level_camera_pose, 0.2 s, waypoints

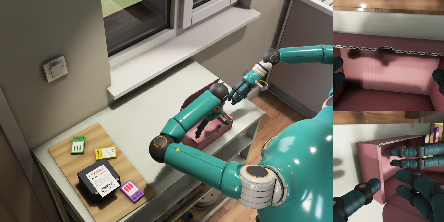R 314 1116 1056, -61 66 -43, -51 -75 -43, 19, tips 0 -19 146, 12 17 147, -12 18 147. L 207 1168 952, -2 99 13, -76 7 -65, 119, tips 0 69 145, 12 -68 147, -12 -68 147. Base. Camera 1242, 2 75 66, 100 -2 0
R579779514439566457449425457019t500500500i500500500m500500500 L552792488498599513424507435119t500500500i500500500m500500500 B500500500

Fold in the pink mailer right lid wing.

R578780522436556447459417462020 L552798489495599509424502435120
